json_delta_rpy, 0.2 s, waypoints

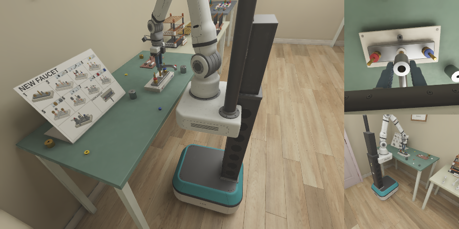R 378 -170 995, 4 -2 -100, -7 -100 1, 31. Base. Camera -61 795 1457, 29 -71 -64, -95 -31 -8

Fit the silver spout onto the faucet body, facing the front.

{"arm": {"position": {"x": 0.1, "y": 0.0, "z": -2.2}, "rotation": {"roll": 0.0, "pitch": 0.5, "yaw": 0.0}, "grip": 0.21}, "base": {"forward": 0.1, "left": 0.0, "turn_left": 0.0}}
